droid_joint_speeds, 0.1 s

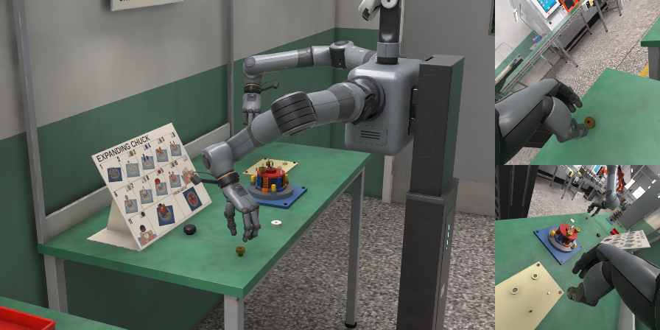R joints 81 58 -83 66 137 -81 -94, 609 -239 172, 0 0 -100, -35 94 0, 28, tips 17 25 123, 26 69 125, 6 70 124, -13 40 66. L joints 23 97 -52 124 94 -96 -159, 309 435 69, 0 -1 -100, 97 -26 0, 35, tips 17 -21 124, 26 -72 125, 6 -72 125, -13 -40 66. Torso joints 696. Base. Camera -497 1934 813, 44 -84 -31, -89 -46 0

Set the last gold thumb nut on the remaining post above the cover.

[0.00, -0.01, 0.00, -0.01, 0.00, 0.00, 0.00, 0.71, 0.000, 0.000, 0.000, 0.000, 0.000, 0.000, 0.000, 0.000, 0.000, 0.000, 0.000, 0.000, -0.03, -0.25, -0.09, -0.18, -0.20, 0.02, 0.01, 0.64, 0.000, 0.000, 0.000, 0.000, 0.000, 0.000, 0.000, 0.000, 0.000, 0.000, 0.000, 0.000, 0.001, 0.000, 0.000, 0.00]
